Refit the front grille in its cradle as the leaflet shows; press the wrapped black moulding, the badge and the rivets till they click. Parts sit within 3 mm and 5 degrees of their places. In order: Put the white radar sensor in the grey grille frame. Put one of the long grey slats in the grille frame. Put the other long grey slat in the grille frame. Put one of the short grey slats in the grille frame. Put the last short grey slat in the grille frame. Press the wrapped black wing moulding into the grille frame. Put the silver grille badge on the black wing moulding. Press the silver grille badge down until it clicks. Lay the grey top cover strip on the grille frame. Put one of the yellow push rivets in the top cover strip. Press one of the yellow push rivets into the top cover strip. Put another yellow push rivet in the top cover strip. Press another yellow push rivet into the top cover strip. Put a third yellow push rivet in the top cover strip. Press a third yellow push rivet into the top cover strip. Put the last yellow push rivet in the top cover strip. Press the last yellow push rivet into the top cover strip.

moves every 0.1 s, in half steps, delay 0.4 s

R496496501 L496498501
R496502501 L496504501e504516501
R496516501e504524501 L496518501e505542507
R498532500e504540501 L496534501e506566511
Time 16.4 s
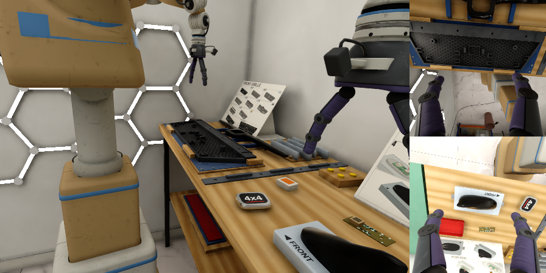C516 R551527323500600500457500590126t500426646i500574647e515423297 L493512511500600500543500410126t500575646i500426647e442424521

R498540500e504548501 L498542500e506578511
R496536501e502544502 L498538500e507574509
R496522501e502528502 L496524501e505554507
Re504514503 Le504528503
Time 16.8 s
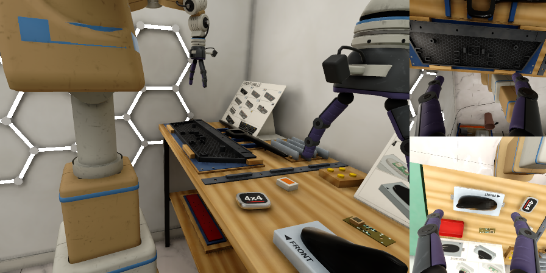C516 R551531323500600500457500590126t500426646i500574647e515427297 L493516511500600500543500410126t500575646i500426647e443431523

hold
hold
hold
hold
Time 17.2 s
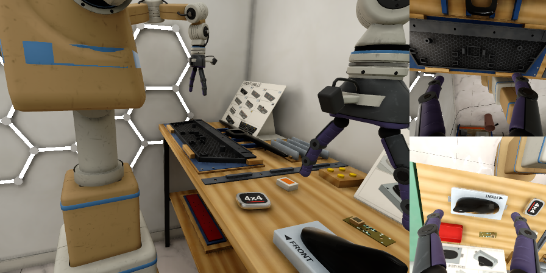C516 R551537323500600500457500590126t500426646i500574647e515433296 L493522511500600500543500410126t500575646i500426647e443442525

hold
R496496497500502498500
R494494489500506498500
R494492483500508498500
R491490479502510500500e488498489
R488492473502514500500e484498484
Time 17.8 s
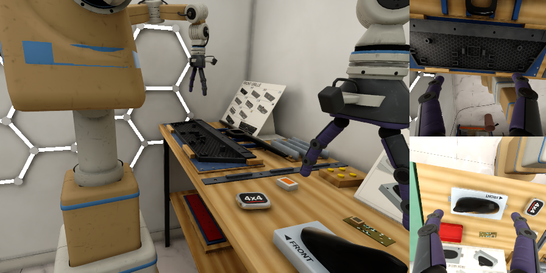C516 R551537323500600500457500590126t500426646i500574647e515434296 L493522511500600500543500410126t500575646i500426647e443442525

R486492472502516498500e479502479
R482494470504516497500e474506475
R478496473506518499500
R474500475506520501500
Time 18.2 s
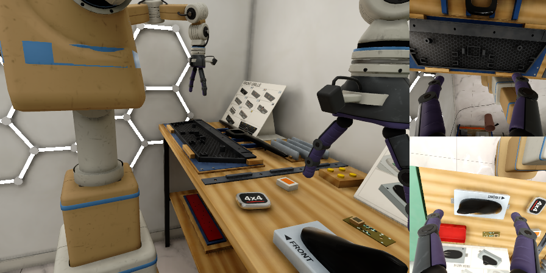C516 R550536320501600501462500592126t500426646i500574647e512434293 L493522511500600500543500410126t500575646i500426647e443442525

R469506480508520503500
R466512488510520503500e474528469
R464516499511520505500e476536469
R463518511513516506500e480544472
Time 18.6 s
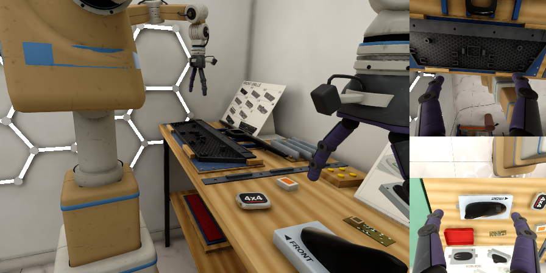C516 R547535314502600504473497596126t500426646i500574647e506435287 L493522511500600500543500410126t500575646i500426647e443443525

R463522523515514508500e482552474
R462524535515510508500e489556479
R466524547515506508500e498560486
R468522559517502510500e505564491
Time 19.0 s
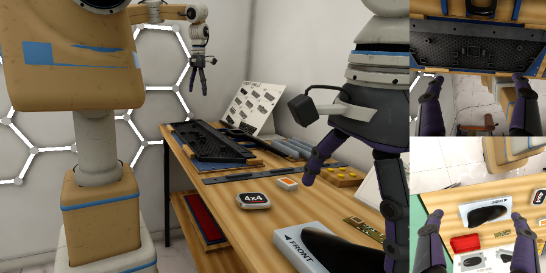C516 R540539312500599512490488599126t500426646i500574647e498443279 L493522511500600500543500410126t500575646i500426647e443442525

R469520567517498510500e512562498
R473514572513494508500e523556505
R476508574511490507500e530548514
R478504574509488505500e535546520
